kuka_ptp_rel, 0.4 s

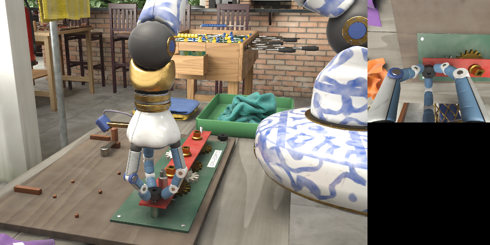R joints 12 47 52 122 -61 41 -160, 388 197 78, 0 0 -100, -47 -88 -1, 23, tips 0 -19 146, 17 10 146, -18 10 146. Torso joints 568. Base. Camera 171 784 397, 26 -92 -30, -96 -27 0

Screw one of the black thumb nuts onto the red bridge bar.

PTP_REL {A1 -6.76, A2 -5.39, A3 -9.40, A4 0.08, A5 9.91, A6 -6.45, A7 42.94}
GRIP(8.1)
